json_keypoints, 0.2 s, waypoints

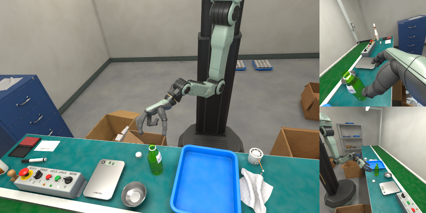R 549 -313 909, 79 0 -62, 2 -100 1, 91, tips 20 1 149, 30 111 150, 8 112 150, -14 48 80. Camera 1094 -102 1501, -76 -22 -61, -20 97 -11
{"arm": {"points": [454.6, -313.4, 983.1, 548.1, -257.3, 908.2, 549.8, -368.4, 909.6], "thumb": [19.7, 1.1, 149.0], "index": [30.4, 111.2, 150.2], "middle": [7.8, 111.5, 149.8], "ring": [-13.7, 48.3, 80.1]}}

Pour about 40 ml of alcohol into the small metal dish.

{"arm": {"points": [471.5, -294.0, 961.2, 568.2, -234.3, 893.4, 572.8, -345.8, 893.5], "thumb": [19.7, 1.0, 149.1], "index": [30.4, 111.6, 150.1], "middle": [7.8, 111.8, 149.8], "ring": [-13.6, 48.2, 79.9]}}
